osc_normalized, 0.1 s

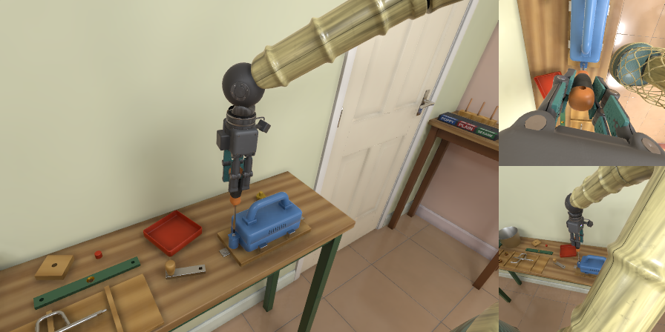R 660 -153 1105, 2 1 -100, -97 25 -1, 32. Base. Camera 191 196 1514, 65 -54 -53, -60 -80 7

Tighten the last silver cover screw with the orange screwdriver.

[-0.002, 0.000, -0.001, 0.002, 0.003, 0.312, 0.59, 0.000, 0.000, 0.000]
